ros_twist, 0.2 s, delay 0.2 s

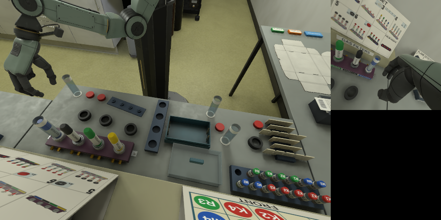R -25 -659 201, 0 -1 -100, 29 -96 1, 44, tips 19 24 149, 30 88 150, 9 87 150, -14 48 79. Base. Camera 572 -648 622, -38 43 -82, 73 68 2

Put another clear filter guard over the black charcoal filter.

twist: {linear: {x: -0.166, y: 0.145, z: -0.063}, angular: {x: 0.00, y: 0.00, z: 0.00}}
gripper: {position: 0.044}
thumb: {thumb_x: 0.000, thumb_y: 0.000, thumb_z: 0.000}
index: {index_x: 0.000, index_y: 0.000, index_z: 0.000}
middle: {middle_x: 0.000, middle_y: 0.000, middle_z: 0.000}
ring: {ring_x: 0.000, ring_y: 0.000, ring_z: 0.000}
cmd_vel: {linear: {x: 0.000, y: 0.000}, angular: {z: 0.00}}
